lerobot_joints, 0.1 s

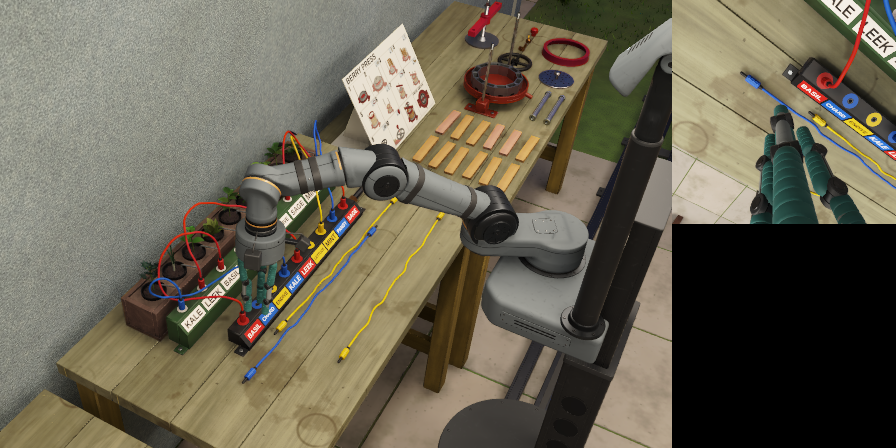R joints -29 -12 52 48 -21 91 -67, 563 426 162, -1 12 -99, 98 -19 -3, 28. Torso joints 754. Base. Camera -121 1398 1417, 35 -67 -66, -87 -49 3
{"j1.pos": -28.7, "j2.pos": -11.8, "j3.pos": 52.1, "j4.pos": 47.8, "j5.pos": -20.9, "j6.pos": 90.5, "j7.pos": -66.6, "grip.pos": 22, "t1.pos": 754.5, "forward.pos": 0.0, "left.pos": 0.0, "turn_left.pos": 0.0}

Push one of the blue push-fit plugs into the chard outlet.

{"j1.pos": -24.2, "j2.pos": -12.1, "j3.pos": 50.7, "j4.pos": 56.1, "j5.pos": -7.8, "j6.pos": 82.8, "j7.pos": -60.6, "grip.pos": 22, "t1.pos": 754.5, "forward.pos": 0.0, "left.pos": -0.1, "turn_left.pos": 0.0}
